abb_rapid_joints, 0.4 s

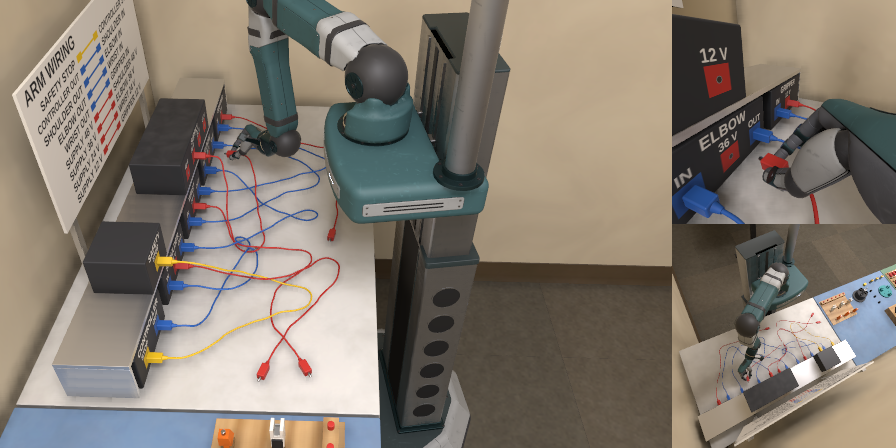R joints 59 75 116 -71 48, 352 -411 850, 64 -19 -74, -10 -98 16, 4, tips 17 33 124, 16 60 125, 6 45 63. Torso joints 795. Base. Camera 281 994 1814, -11 -74 -66, -99 14 1
MoveAbsJ [58.6,74.7,116.4,-71.4,48.4], vmax, fine, tool0;
g_MoveTo 4.1;
Set_thumb [16.9,33.3,124.2];
Set_index [15.6,59.6,125.3];
Set_middle [6.5,45.1,62.7];
Set_torso [795.0];
Set_base [0.0,0.0,0.0];

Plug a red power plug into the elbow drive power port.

MoveAbsJ [57.7,74.7,115.2,-71.0,45.2], vmax, fine, tool0;
g_MoveTo 0.0;
Set_thumb [18.5,47.5,119.9];
Set_index [17.9,45.6,120.5];
Set_middle [6.4,45.2,62.9];
Set_base [0.1,0.0,0.0];
